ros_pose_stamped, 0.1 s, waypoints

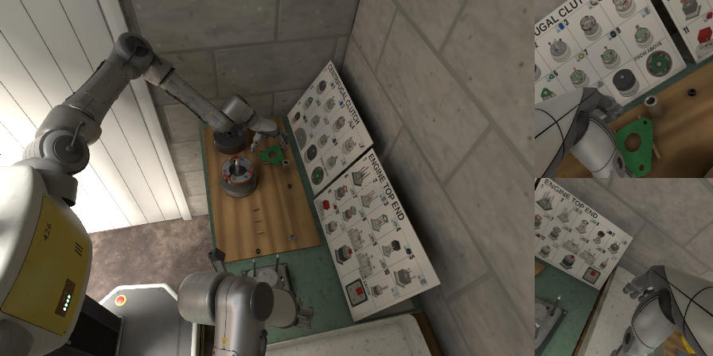R 553 -97 311, 0 0 -100, 100 0 0, 104, tips 9 -10 133, 25 112 135, 7 113 135, -11 113 131. L 595 557 63, 2 -7 -100, -99 -16 -1, 104, tips 9 10 133, 26 -113 135, 7 -113 135, -11 -43 71. Base. Camera 511 -262 1041, 6 57 -82, 100 -7 2
right_pose: {position: {x: 0.5533, y: -0.0968, z: 0.3105}, orientation: {x: 0.707, y: 0.707, z: -0.001, w: 0.000}}
right_gripper: {position: 0.1037}
right_thumb: {thumb_x: 0.0088, thumb_y: -0.0100, thumb_z: 0.1331}
right_index: {index_x: 0.0249, index_y: 0.1122, index_z: 0.1349}
right_middle: {middle_x: 0.0065, middle_y: 0.1127, middle_z: 0.1353}
right_ring: {ring_x: -0.0114, ring_y: 0.1131, ring_z: 0.1313}
left_pose: {position: {x: 0.5945, y: 0.5568, z: 0.0626}, orientation: {x: 0.761, y: -0.647, z: 0.032, w: 0.022}}
left_gripper: {position: 0.1037}
left_thumb: {thumb_x: 0.0087, thumb_y: 0.0102, thumb_z: 0.1328}
left_index: {index_x: 0.0260, index_y: -0.1126, index_z: 0.1347}
left_middle: {middle_x: 0.0068, middle_y: -0.1128, middle_z: 0.1351}
left_ring: {ring_x: -0.0111, ring_y: -0.0434, ring_z: 0.0713}
base: {forward: 0.0000, left: 0.0000, turn_left: 0.000}

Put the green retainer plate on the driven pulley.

right_pose: {position: {x: 0.5538, y: -0.0965, z: 0.3112}, orientation: {x: 0.707, y: 0.707, z: -0.001, w: 0.000}}
left_pose: {position: {x: 0.6021, y: 0.5564, z: 0.0561}, orientation: {x: 0.758, y: -0.652, z: 0.010, w: 0.001}}
left_thumb: {thumb_x: 0.0087, thumb_y: 0.0100, thumb_z: 0.1327}
left_index: {index_x: 0.0261, index_y: -0.1128, index_z: 0.1346}
left_middle: {middle_x: 0.0072, middle_y: -0.1131, middle_z: 0.1353}
left_ring: {ring_x: -0.0111, ring_y: -0.0434, ring_z: 0.0714}
base: {forward: -0.0003, left: -0.0001, turn_left: -0.001}
